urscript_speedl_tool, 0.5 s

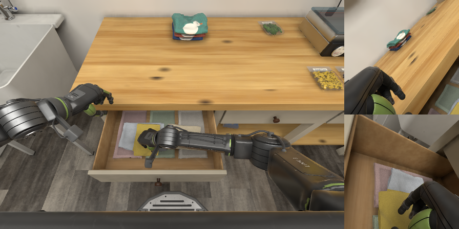R -104 692 274, 1 100 0, -86 1 52, 13, tips 15 27 124, 15 66 125, 6 44 74, -10 40 66, -22 39 60. L -213 428 314, 17 94 31, -43 35 -83, 13, tips 15 -27 124, 15 -66 125, 7 -43 74, -10 -40 66, -21 -39 60. Base. Head 0 56. Camera 1327, 0 83 55, 100 0 0

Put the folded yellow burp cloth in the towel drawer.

speedl(in_tool([0.002, 0.004, 0.005, 0.00, 0.00, -0.02]), a=5) # right
rq_move(219) # right
set_thumb([0.000, 0.000, 0.000]) # right
set_index([0.000, 0.000, 0.000]) # right
set_middle([0.000, 0.000, 0.000]) # right
set_ring([0.000, 0.000, 0.000]) # right
set_little([0.000, 0.000, 0.000]) # right
speedl(in_tool([-0.004, -0.011, -0.006, 0.04, 0.00, 0.00]), a=5) # left
rq_move(220) # left
set_thumb([0.000, 0.000, 0.000]) # left
set_index([0.000, 0.000, 0.000]) # left
set_middle([0.000, 0.000, 0.000]) # left
set_ring([0.000, 0.000, 0.000]) # left
set_little([0.000, 0.000, 0.000]) # left
set_base([0.000, 0.000, 0.000])
set_head([0.00, 0.00])
